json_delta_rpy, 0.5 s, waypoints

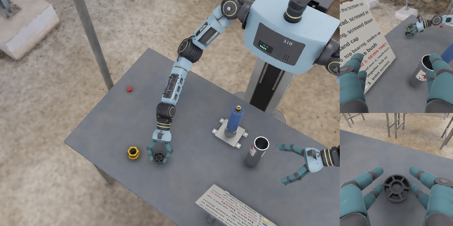R 696 -190 60, 78 37 -50, 43 -90 1, 44, tips 19 -30 131, 19 30 131, -19 33 131, -19 -32 131. L 502 262 302, 50 -71 -50, -82 -57 0, 112, tips 19 66 131, 19 -66 131, -19 -66 131, -19 66 131. Base. Camera 1036 175 1477, -35 -29 -89, -59 81 -3

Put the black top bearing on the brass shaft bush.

{"right": {"position": {"x": -78.6, "y": 31.4, "z": 92.6}, "rotation": {"roll": 0.2, "pitch": -0.1, "yaw": 18.2}, "grip": 0.41, "thumb": {"thumb_x": 0.0, "thumb_y": -0.4, "thumb_z": -0.1}, "index": {"index_x": 0.0, "index_y": 0.1, "index_z": 0.0}, "middle": {"middle_x": 0.0, "middle_y": -4.6, "middle_z": 0.0}, "ring": {"ring_x": 0.0, "ring_y": 2.2, "ring_z": -0.6}}, "left": {"position": {"x": -0.3, "y": -0.8, "z": 0.3}}, "base": {"forward": 0.1, "left": -0.2, "turn_left": 0.0}}
